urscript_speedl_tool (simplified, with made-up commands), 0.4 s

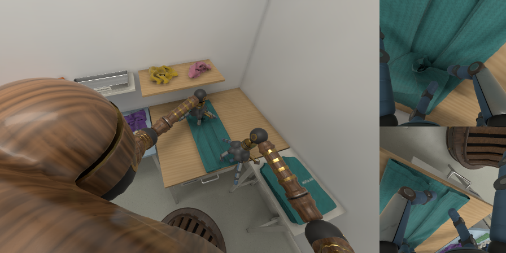R 239 839 376, -35 94 -3, -93 -35 -11, 44, tips 0 -32 179, 144 0 159, 0 32 179, -146 0 158. L 64 855 724, 0 99 12, 7 12 -99, 37, tips 0 28 179, 146 0 158, 0 -29 179, -146 0 158. Base. Head 35 52. Camera 1698, 0 79 61, 100 0 0

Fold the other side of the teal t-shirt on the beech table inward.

right: speedl(in_tool([0.000, 0.000, 0.000, 0.00, 0.00, 0.00]), a=5)
right: rq_move(198)
right: set_thumb([0.000, 0.000, 0.000])
right: set_index([0.000, 0.000, 0.000])
right: set_middle([0.000, 0.000, 0.000])
right: set_ring([0.000, 0.000, 0.000])
left: speedl(in_tool([-0.005, -0.026, 0.058, -0.05, -0.01, 0.13]), a=5)
left: rq_move(207)
left: set_thumb([0.000, 0.000, 0.000])
left: set_index([0.000, 0.000, 0.000])
left: set_middle([0.000, 0.000, 0.000])
left: set_ring([0.000, 0.000, 0.000])
set_base([0.000, 0.000, 0.000])
set_head([0.00, 0.00])
